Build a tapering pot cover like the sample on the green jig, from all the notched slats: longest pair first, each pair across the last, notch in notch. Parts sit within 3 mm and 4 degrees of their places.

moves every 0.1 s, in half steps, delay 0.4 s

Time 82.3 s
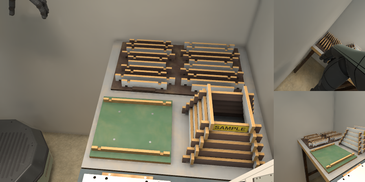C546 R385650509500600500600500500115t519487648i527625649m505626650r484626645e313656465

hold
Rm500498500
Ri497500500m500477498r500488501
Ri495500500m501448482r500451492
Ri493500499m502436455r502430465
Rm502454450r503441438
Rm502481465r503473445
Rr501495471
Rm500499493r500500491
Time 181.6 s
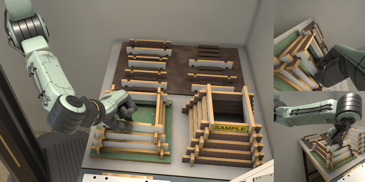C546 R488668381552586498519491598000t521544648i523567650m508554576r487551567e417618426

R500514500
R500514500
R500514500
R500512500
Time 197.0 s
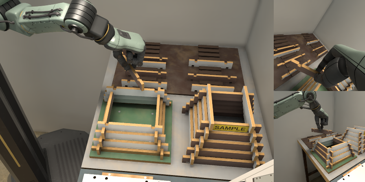C546 R486653423504600502598496517000t519544648i522567650m508554576r487552568e387618461

R485536474497512501500
R496524492
hold
hold
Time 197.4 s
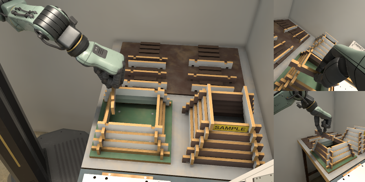C546 R474654403505600500598495482000t519544648i522567650m508554576r487552568e388617469

R498500499
R498502499499502502500
R500508500499506504500
R502512501496508505500
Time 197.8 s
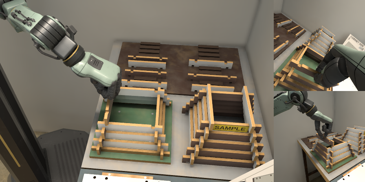C546 R473658401504600499598495479000t519544648i522567650m508554576r487552568e388617470

R502514501497506503500
R502516501t503510497
R500518500
R500516500
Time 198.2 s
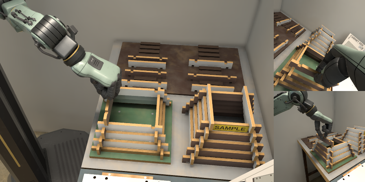C546 R473659401503600499597497477000t519544648i522567650m508554576r487552568e387616470

R500516500
R500514500
R500510500
hold
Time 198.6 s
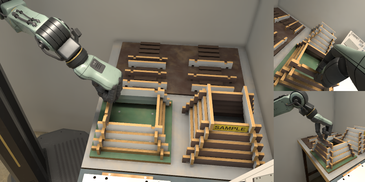C546 R473663401501600497597498474000t520544648i522567650m508554576r487552568e386616470

hold
hold
R498500499501500498500
R498500499499498496500
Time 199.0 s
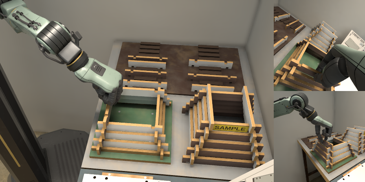C546 R473665401502600497597498474000t520544648i522567650m508554576r487552568e386616470

R498502499500498494500
R499504497502498494500
R501508498505500497500
R501512498506500500500
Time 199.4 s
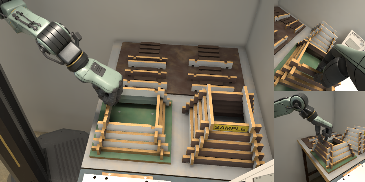C546 R473665401503600497597497475000t520544648i522567650m508554576r487552568e386616471

hold
hold
hold
R500502500501500498500
